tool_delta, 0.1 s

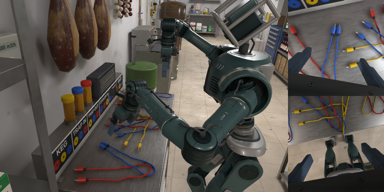R 113 327 1014, 0 100 0, 19 0 98, 110. L -81 495 779, -32 92 25, 62 0 79, 106. Base. Camera 647, 1 42 91, 100 -3 0

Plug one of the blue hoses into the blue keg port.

R500500500 L510490525500500500460 B500500500
